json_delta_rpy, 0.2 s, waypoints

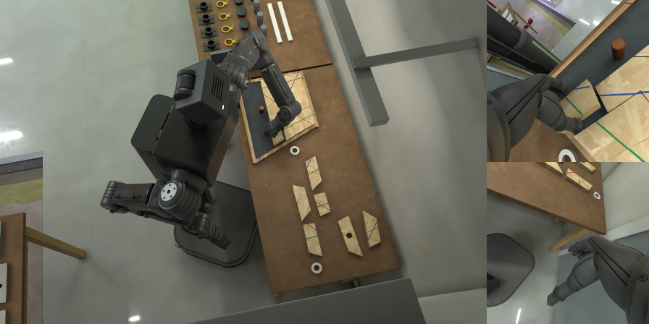R 129 -196 92, -32 0 -95, 95 0 -32, 81, tips 13 -10 103, 18 89 104, 3 90 105, -11 90 102, -24 88 86. L 214 331 57, 23 13 -97, 84 48 26, 43, tips 12 -11 105, 20 -67 105, 5 -67 105, -9 -36 47, -18 -35 43. Base. Camera 373 -447 1645, -15 35 -93, 95 32 -3

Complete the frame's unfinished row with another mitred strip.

{"right": {"position": {"x": 0.0, "y": 0.1, "z": 0.0}, "index": {"index_x": 0.0, "index_y": -0.1, "index_z": 0.0}, "middle": {"middle_x": 0.0, "middle_y": -0.1, "middle_z": 0.0}, "ring": {"ring_x": 0.0, "ring_y": -0.1, "ring_z": 0.0}}, "left": {"position": {"x": -0.5, "y": -0.7, "z": -2.2}, "rotation": {"roll": -0.1, "pitch": 0.0, "yaw": -0.2}, "grip": 0.35, "thumb": {"thumb_x": 3.3, "thumb_y": -36.9, "thumb_z": -11.2}, "index": {"index_x": -1.9, "index_y": 18.6, "index_z": -4.0}, "middle": {"middle_x": -1.0, "middle_y": 18.6, "middle_z": -5.3}, "ring": {"ring_x": 0.3, "ring_y": 0.3, "ring_z": 0.2}, "little": {"little_x": 0.4, "little_y": 0.0, "little_z": -0.1}}, "base": {"forward": 0.0, "left": -0.1, "turn_left": 0.0}}
